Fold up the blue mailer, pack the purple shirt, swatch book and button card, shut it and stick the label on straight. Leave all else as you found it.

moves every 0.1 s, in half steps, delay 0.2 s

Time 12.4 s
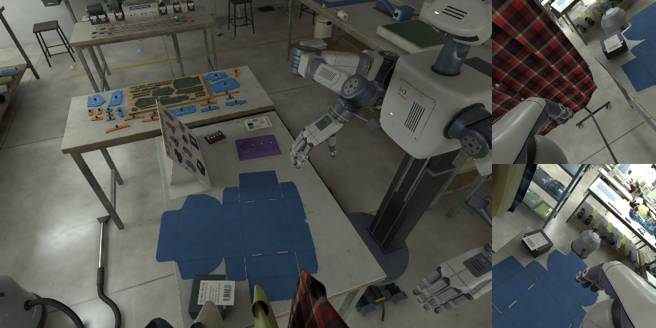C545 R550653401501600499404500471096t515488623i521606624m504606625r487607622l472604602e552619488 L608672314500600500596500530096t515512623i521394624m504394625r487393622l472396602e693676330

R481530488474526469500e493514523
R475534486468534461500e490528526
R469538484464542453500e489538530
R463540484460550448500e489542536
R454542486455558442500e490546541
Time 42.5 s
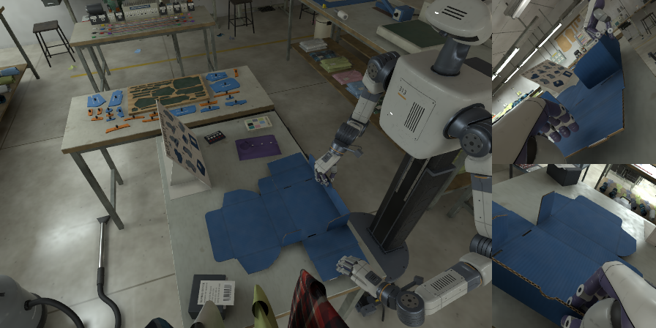C545 R580731445516597484406510467000t516536622i521548625m503548624r488547621l472549609e631720526 L585749359471586541551550430052t515487624i521420625m504419625r488419622l473417609e681705351

R504524501499500502500 L491498537
R506548502
R510562501497500503500 L499500504
R510560501 L501498504t502497500
R506548500499500504500 Lt502496500
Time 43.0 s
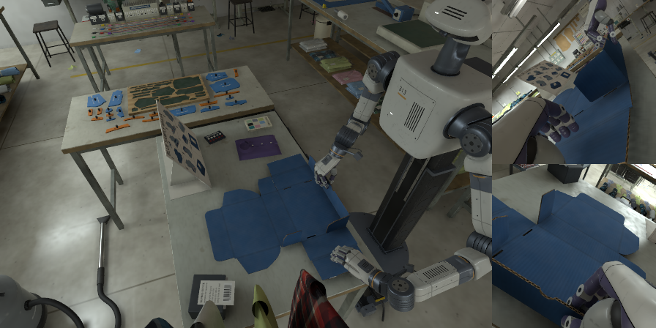C545 R581737445515597484406509467000t516536622i521548625m503548624r488547621l472549609e633719528 L582748367471587540551550430055t514489624i521420625m504419625r488419622l473417609e681707354

R502536499 L499492504
R502526499 L497468510t502496500
L494438519t503496501
L491422529500500500500t503496501
R504524501 L488418534t503496501
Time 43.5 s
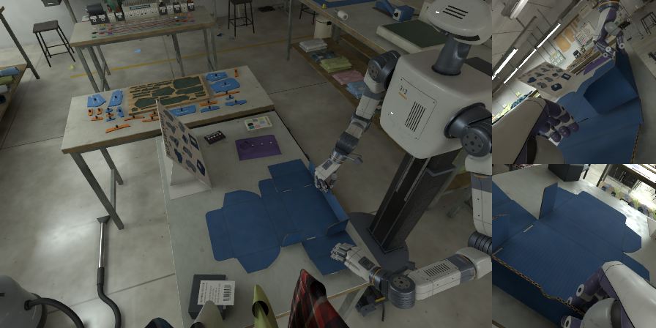C545 R581743445512598482406506467000t516536622i521548625m503548623r488547621l472549609e638718532 L582744369471587540551550430053t514488624i521420625m504419625r488419622l473417609e682706354

L485424541
L483428549t502498500
L482438559
L480444565t500499499
L478452571
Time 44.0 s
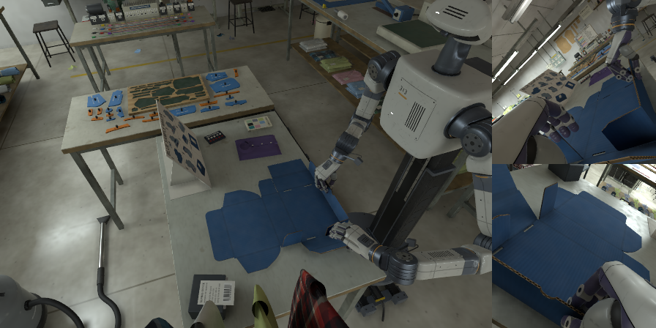C545 R582743445512598482406506467000t516536622i521548625m503548623r488547621l472549609e638718532 L580725379471587540551550429051t516485625i521420625m504419625r488419622l473417609e683704351

L475458574
L473470580t500499500
L472480584
L474492586
L475494582t499498500r500503500l500503500
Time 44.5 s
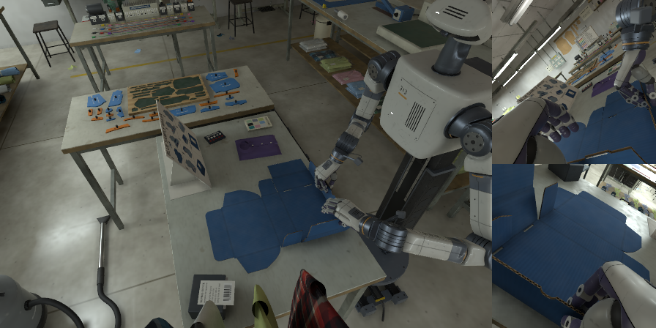C545 R582743445512598482406506467000t516536622i521548625m503548623r488547621l472549609e638718532 L575715397471587540551549429052t516487624i521420625m504419625r488419622l473417609e677706352

L481464563498504499500t499494500i500503500m500501500r500506500l500506500
L481432540495508496500t500491499i500504500m500502500
L469446505488512490500
L452492479482516484500t501493499i500503500m500503500r500499500l500499500
L437528460477518480500t500503500i500501500
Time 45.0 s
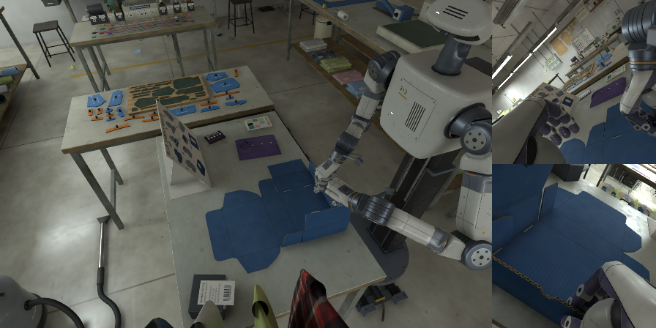C545 R582743445512598482406506467000t516536622i521548625m503548623r488547621l472549609e638718532 L570706412474588539549547427045t515481624i521423625m504421625r488425622l472423609e665709355

L431540454475520480500t500503501i500501500m500503500r499500500l500500499
L429544453475520480500t500498500i500502500m500500501r500501500l500501500
L429546453475522480500t500499500m500503500r500502500l500502500
L431546454475520478500t500492499i500504500m500502500
L431544454473520479500t500499501i500502500m500504500r500503500l500503500
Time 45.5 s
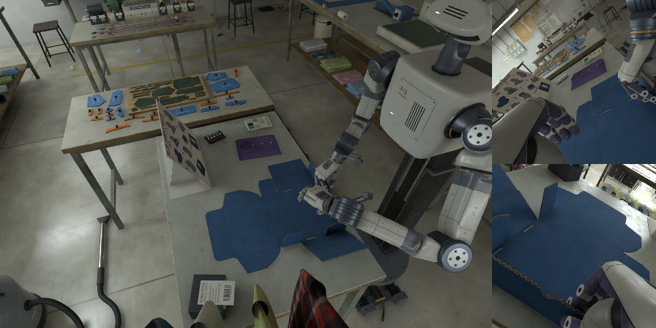C545 R582743445512598482406506467000t516536622i521548625m503548623r488547621l472549609e638718532 L557712404492596525543526414041t515481624i521425625m504424625r487424622l472423609e642701350

L431544454473520479500t500494499i500504499m500502499l500502500
L436542457474520482500t500502500i501500500m500501500
L457530470483512486500t500502500i500499500m500501500
hold
hold
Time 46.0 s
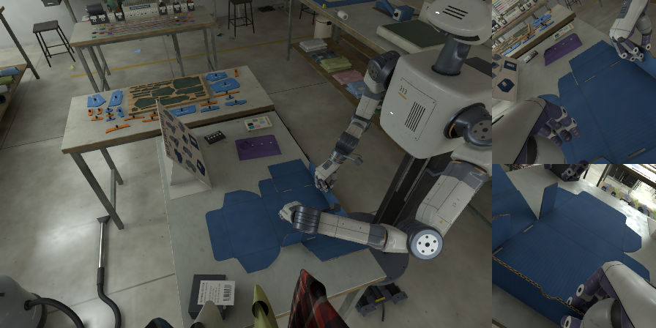C545 R582743445512598482406506467000t516536622i521548625m503548623r488547621l472549609e638718532 L541724391513599502528498404032t515476624i521429625m504427625r488428622l472425609e618690354

hold
L497502497
hold
L496502499e500508508
Le499518523
Le498526535
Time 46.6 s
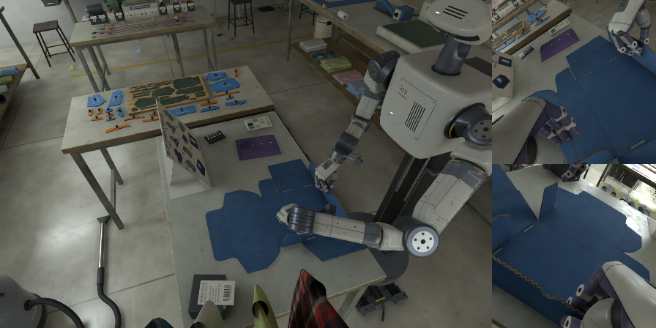C545 R582743445512598482406506467000t516536622i521548625m503548623r488547621l472549609e638718532 L540724390514599500527496404035t515478624i521428625m504428625r488428622l472425609e615688355

Le498528541
Le496524539
hold
hold
hold
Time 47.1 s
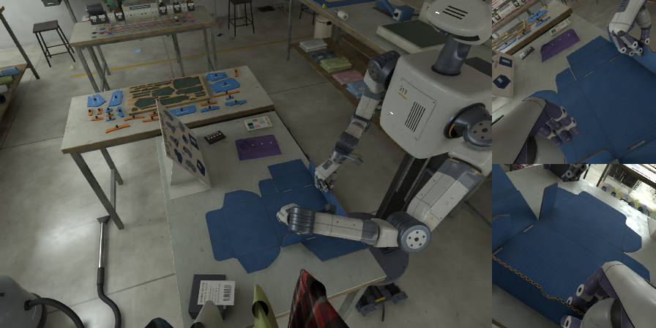C545 R582743445512598482406506467000t516536622i521548625m503548623r488547621l472549609e638718532 L540724390514599501527497404035t515478624i521428625m504428625r488428622l472425609e615693363

L501520498502502501500t500499500i500502500m500502500r500502500l500502500
L502540499t500494499i500503500r500503500l500503500
R502522499 L504554499504502501500t500497500i500503500m500503500r500503500l500503500
L504552499t501490498i500505499m500503499r500503500l500504500
L504552501504500501500t500499501i500503500m500503500
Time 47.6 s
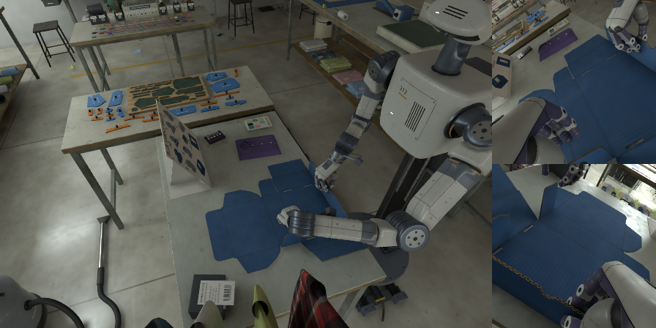C545 R582743445512598482406506467000t516536622i521548625m503548623r488547621l472549609e638718532 L541729390514599501527497404030t515475624i521430625m504430625r488430622l472428609e616694364

L504550499t501490498i500506499m500503499
L502534501t499503501i500500501m500501501r500501500
Lt500491497i500504499m500502499
Lt499506502i500498501m500500501
Lt500505501
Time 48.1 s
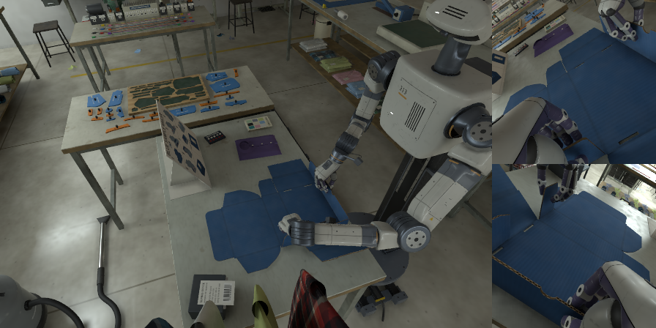C545 R582743445512598482406506467000t516536622i521548625m503548623r488547621l472549609e638718532 L542739390513599503526499404018t516468623i521435625m504433625r488432621l472431609e618698365

L497502497
hold
hold
Lt500495500i500506500m500505500r500505500l500505500
Lt500495500
Li500506500m500506500r500505500l500505500
